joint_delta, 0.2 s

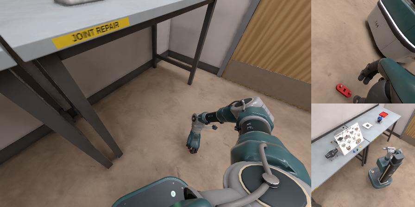R joints 57 55 -119 64 -52 62 24, 306 -373 77, 1 1 -100, -81 58 0, 32, tips 15 23 124, 24 70 126, 6 70 125, -10 40 66, -22 40 59. Torso joints 170. Base. Camera 124 -31 888, 61 -23 -76, -36 -93 0

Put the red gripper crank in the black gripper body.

R518514492525493501512499t500500501i500500500m500500500r500500500l500500500 T476 B500500500
